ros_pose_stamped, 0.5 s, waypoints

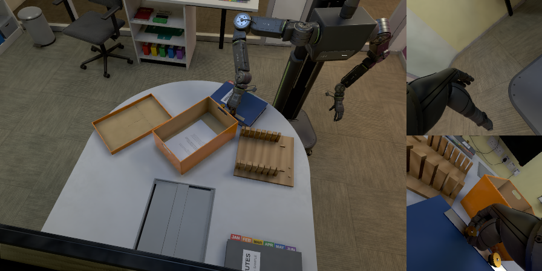R 274 -552 815, 0 0 -100, 83 -55 0, 14, tips 9 26 103, 20 52 105, 5 53 104, -8 36 47, -18 35 43. L 106 245 502, 0 0 -100, -100 0 0, 81, tips 13 10 103, 18 -89 104, 3 -90 105, -11 -90 102, -24 -88 86. Base. Camera 1180 -835 1914, -57 7 -82, 10 100 1
right_pose: {position: {x: 0.2740, y: -0.5521, z: 0.8146}, orientation: {x: 0.881, y: 0.472, z: 0.002, w: 0.001}}
right_gripper: {position: 0.0143}
right_thumb: {thumb_x: 0.0089, thumb_y: 0.0256, thumb_z: 0.1034}
right_index: {index_x: 0.0201, index_y: 0.0524, index_z: 0.1046}
right_middle: {middle_x: 0.0048, middle_y: 0.0526, middle_z: 0.1040}
right_ring: {ring_x: -0.0082, ring_y: 0.0359, ring_z: 0.0470}
right_little: {little_x: -0.0183, little_y: 0.0349, little_z: 0.0429}
left_pose: {position: {x: 0.1056, y: 0.2447, z: 0.5021}, orientation: {x: 0.706, y: -0.708, z: 0.001, w: 0.000}}
left_gripper: {position: 0.0806}
left_thumb: {thumb_x: 0.0126, thumb_y: 0.0103, thumb_z: 0.1033}
left_index: {index_x: 0.0177, index_y: -0.0891, index_z: 0.1042}
left_middle: {middle_x: 0.0034, middle_y: -0.0896, middle_z: 0.1052}
left_ring: {ring_x: -0.0105, ring_y: -0.0901, ring_z: 0.1021}
left_little: {little_x: -0.0237, little_y: -0.0879, little_z: 0.0857}
base: {forward: 0.0000, left: 0.0000, turn_left: 0.000}

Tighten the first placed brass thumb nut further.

right_pose: {position: {x: 0.2744, y: -0.5534, z: 0.8145}, orientation: {x: 0.924, y: 0.382, z: -0.001, w: 0.002}}
right_gripper: {position: 0.0005}
right_thumb: {thumb_x: 0.0181, thumb_y: 0.0534, thumb_z: 0.0914}
right_index: {index_x: 0.0180, index_y: 0.0409, index_z: 0.1005}
right_middle: {middle_x: 0.0044, middle_y: 0.0416, middle_z: 0.0990}
right_ring: {ring_x: -0.0082, ring_y: 0.0361, ring_z: 0.0468}
right_little: {little_x: -0.0178, little_y: 0.0341, little_z: 0.0435}
left_pose: {position: {x: 0.1058, y: 0.2445, z: 0.5021}, orientation: {x: 0.706, y: -0.708, z: 0.001, w: 0.000}}
base: {forward: 0.0000, left: -0.0001, turn_left: 0.000}
